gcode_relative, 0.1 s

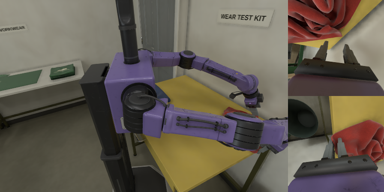R 617 -147 852, -12 29 -95, -46 83 31, 15. L 715 44 936, 50 -2 -87, 59 74 32, 50. Base. Camera 89 -605 1502, 0 85 -53, 100 -4 -8

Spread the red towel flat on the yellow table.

T1 G91 G1 X-0.6 Y1.0 Z0.4 A-0.2 B-0.1 C0.1 S10.4
